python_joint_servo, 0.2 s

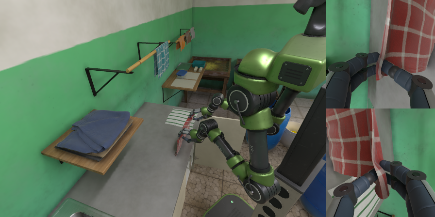R joints -25 0 113 10 -92 -11, 538 51 1090, 67 59 -45, 39 22 89, 0, tips 0 -6 146, 12 6 148, -12 6 148. L joints -9 -29 138 -8 -85 29, 429 240 1091, 85 28 -44, -38 -22 -90, 0, tips 0 6 142, 12 -9 145, -12 -9 145. Torso joints 784. Base. Camera -168 761 1838, 69 -46 -56, -58 -81 -5
right.servo_j([-0.432, 0.008, 1.974, 0.174, -1.599, -0.195])
right.gripper.move(0.000)
right.move_thumb(0.000, -0.006, 0.146)
right.move_index(0.012, 0.006, 0.148)
right.move_middle(-0.012, 0.006, 0.148)
left.servo_j([-0.152, -0.509, 2.402, -0.134, -1.486, 0.514])
left.gripper.move(0.000)
left.move_thumb(0.000, 0.006, 0.142)
left.move_index(0.012, -0.009, 0.145)
left.move_middle(-0.012, -0.009, 0.145)
torso.move(0.784)
base.move(0.000, 0.000, 0.000)

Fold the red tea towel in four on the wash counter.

right.servo_j([-0.440, 0.064, 1.973, 0.156, -1.686, -0.143])
right.move_thumb(0.000, 0.020, 0.131)
right.move_index(0.012, -0.016, 0.136)
right.move_middle(-0.012, -0.015, 0.137)
left.servo_j([-0.066, -0.434, 2.424, -0.074, -1.613, 0.411])
left.move_thumb(0.000, -0.009, 0.135)
left.move_index(0.012, 0.005, 0.139)
left.move_middle(-0.012, 0.006, 0.138)
